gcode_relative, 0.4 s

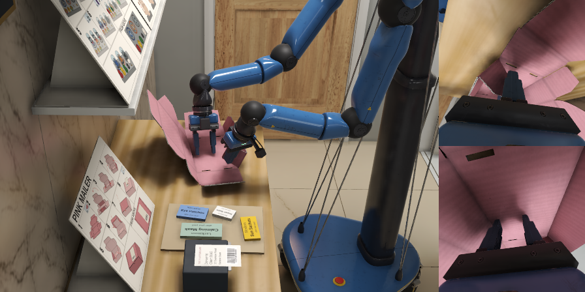R 585 20 19, -1 38 -93, -100 -3 0, 45. L 521 116 44, 25 -33 -91, 90 43 10, 0. Base. Camera 795 1629 1061, -13 -83 -53, -99 15 1

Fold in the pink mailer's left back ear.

T1 G91 G1 X0.0 Y0.0 Z0.0 A0.0 B0.0 C0.0 S45.1
T2 G91 G1 X56.6 Y68.3 Z15.6
